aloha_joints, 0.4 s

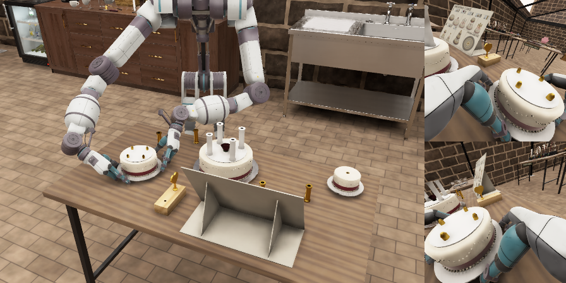R joints 59 37 -60 37 128 -67 -44, 737 -332 774, -36 60 -71, 86 50 -1, 88, tips 22 -15 151, 23 133 152, 8 54 93. L joints 39 14 -66 91 -17 -59 122, 653 -183 785, 35 -61 -71, -87 -50 0, 88, tips 22 16 151, 23 -131 152, 8 -54 93. Torso joints 551. Base. Camera 2110 133 1750, -86 -3 -51, -3 100 -1
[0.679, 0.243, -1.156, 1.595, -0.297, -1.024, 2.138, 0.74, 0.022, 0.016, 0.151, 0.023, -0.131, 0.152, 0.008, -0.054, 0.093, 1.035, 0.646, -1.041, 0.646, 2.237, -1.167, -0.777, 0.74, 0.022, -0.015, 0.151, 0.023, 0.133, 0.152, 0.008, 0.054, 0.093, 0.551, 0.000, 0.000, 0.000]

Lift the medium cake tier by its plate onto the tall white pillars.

[0.656, 0.278, -1.148, 1.636, -0.301, -1.023, 2.135, 0.63, 0.023, 0.009, 0.154, 0.023, -0.124, 0.154, 0.008, -0.054, 0.093, 1.065, 0.616, -1.025, 0.548, 2.238, -1.222, -0.826, 0.66, 0.023, -0.008, 0.152, 0.025, 0.126, 0.154, 0.008, 0.054, 0.094, 0.551, 0.000, 0.000, 0.000]
